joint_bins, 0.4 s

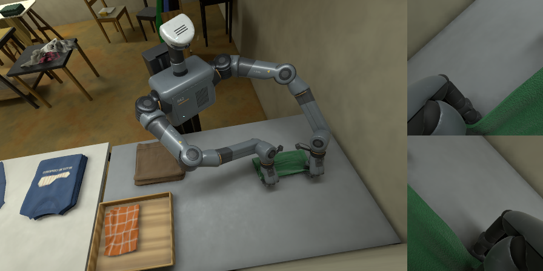R joints 73 11 -88 74 51 -77 103, 570 119 19, -20 5 -98, 93 -29 -21, 4, tips 17 31 124, 24 53 125, 6 51 125, -13 48 121. L joints 81 56 -123 56 -29 31 134, 666 306 20, -17 10 -98, -86 48 20, 2, tips 17 -33 124, 24 -51 125, 6 -52 125, -13 -48 121. Torso joints 652. Base. Camera 720 -291 999, -50 26 -82, 58 80 -10

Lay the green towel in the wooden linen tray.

130 131 128 136 124 123 133 0 128 129 128 128 127 128 128 127 128 128 128 128 130 137 131 140 126 122 127 0 128 128 128 128 129 127 128 129 127 128 128 128 128 128 128 128
